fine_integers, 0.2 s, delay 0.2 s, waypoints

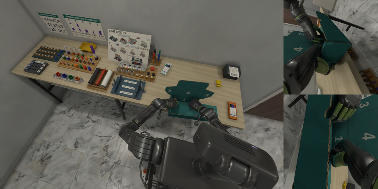R 489 -75 818, 46 -24 -85, 46 89 0, 0, tips 15 39 124, 19 50 123, 5 51 125, -12 50 122, -27 50 109. L 457 113 825, 56 7 -83, -12 99 0, 23, tips 16 -36 121, 21 -74 125, 4 -72 124, -12 -72 122, -28 -74 109. Base. Camera -34 202 1783, 47 15 -87, 27 -96 -2
48857,-7507,81755,6179,25286,-1749,0,1493,3882,12376,1872,5036,12347,543,5059,12470,-1248,4984,12166,-2721,4961,10940,45732,11264,82517,-1530,25443,451,2267,1597,-3562,12125,2074,-7425,12505,405,-7234,12439,-1220,-7202,12154,-2790,-7416,10946,0,0,0

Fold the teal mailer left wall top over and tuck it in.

48594,-7752,80051,6256,25635,-2030,4,1984,7295,10576,1969,3543,11631,481,4245,11952,-1163,4542,11972,-2659,4854,10900,45818,11381,82538,-1580,25503,442,661,1795,-5436,11340,2072,-5736,12109,409,-6709,12277,-1223,-7195,12158,-2783,-7399,10946,-37,22,0
